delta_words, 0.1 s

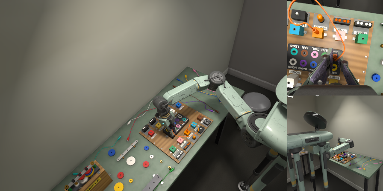R 39 1065 648, 24 96 -18, -59 0 -81, 11. Base. Camera 1129, -10 73 67, 99 14 0

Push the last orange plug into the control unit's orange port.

R down 2 tipaway 0 open 10 B500500500
